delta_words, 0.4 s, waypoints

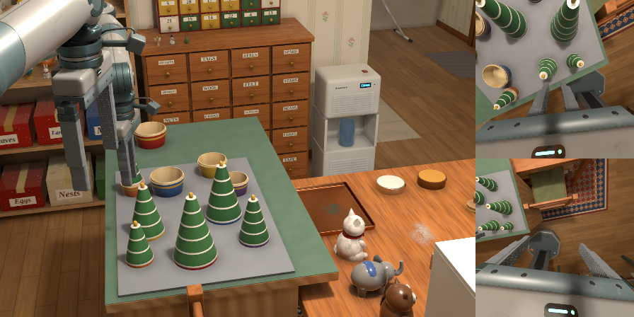R -240 468 885, 0 100 0, -14 0 -99, 128. L -289 755 1342, 0 100 1, -14 1 -99, 29. Base. Camera 947, -1 47 88, 100 3 0

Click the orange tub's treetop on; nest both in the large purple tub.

R right 0 tipaway 0 L right 19 down 40 near 87 tipaway 0 B500500500
